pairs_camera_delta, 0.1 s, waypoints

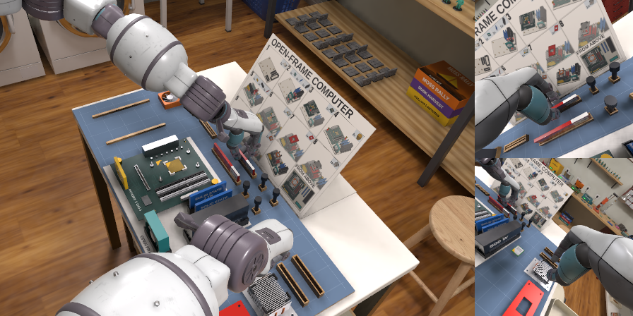R 40 207 816, -8 66 75, 73 -47 49, 10, tips 21 36 154, 24 79 155, 9 54 93. L 14 -15 1193, -8 66 75, -86 34 -39, 4, tips 21 -44 153, 34 -68 155, 9 -68 155. Camera 926, 8 -66 -75

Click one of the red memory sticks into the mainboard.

R: position x=+0 y=-1 z=+0 grip=-1 thumb thumb_x=+0 thumb_y=+0 thumb_z=+0 index index_x=+0 index_y=-1 index_z=+0 middle middle_x=+0 middle_y=+0 middle_z=-1 | L: position x=-1 y=+0 z=+0 rotation rx=-0.1 ry=+0.6 rz=+0.2 grip=-4 thumb thumb_x=+5 thumb_y=-39 thumb_z=-17 index index_x=-3 index_y=+17 index_z=-8 middle middle_x=-2 middle_y=+19 middle_z=-10
